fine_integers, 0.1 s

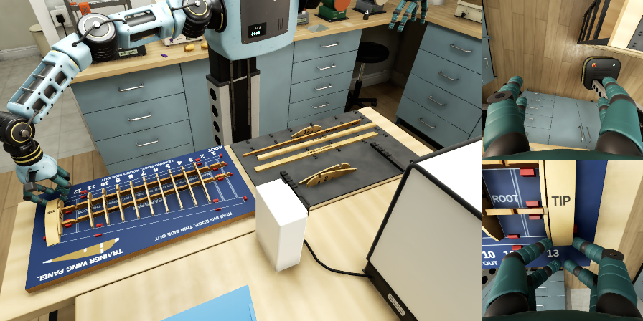R 204 -766 896, -3 0 -100, -21 -98 1, 24, tips 18 -20 130, 19 20 130, -19 10 125, -19 -10 126. L 303 505 1111, 0 0 -100, 0 -100 0, 112, tips 19 66 131, 19 -66 131, -19 -66 131, -19 66 131. Base. Camera 946 -637 1482, -64 40 -66, 55 83 -3
20381,-76566,89553,31191,-3259,-542,2417,1808,-2023,12969,1857,2014,13013,-1857,968,12541,-1857,-968,12569,30250,50512,111111,31408,-2,-25,11170,1857,6611,13104,1857,-6614,13101,-1857,-6614,13101,-1857,6614,13101,0,0,0

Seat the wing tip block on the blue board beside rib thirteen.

20405,-76580,89477,31192,-3260,-562,2981,1807,-2339,12952,1857,2280,12993,-1857,1107,12592,-1857,-1110,12619,30261,50507,111114,31402,-2,-36,11170,1857,6612,13103,1857,-6616,13100,-1857,-6616,13100,-1857,6616,13100,4,17,-1
